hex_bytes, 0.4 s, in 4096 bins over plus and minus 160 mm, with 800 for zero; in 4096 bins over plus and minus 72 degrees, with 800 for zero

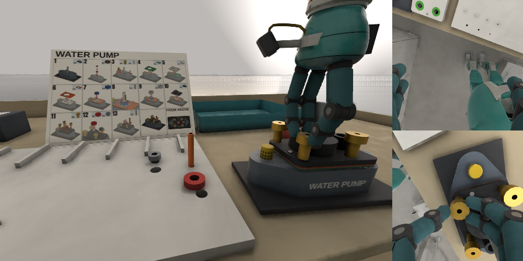R 162 78 226, 1 100 -1, 13 1 99, 18, tips 0 -17 145, 12 18 146, -12 17 146. L -355 -209 -18, 0 100 0, 88 0 48, 126, tips 0 75 145, 12 -74 147, -12 -74 147. Base. Head -29 18. Camera 189, 0 31 95, 100 0 0

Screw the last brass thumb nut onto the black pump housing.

7F28047FB7FE7F8436D548007DD80780081D80780081C806800800800800800800000800800800800800800800800800800800800800800
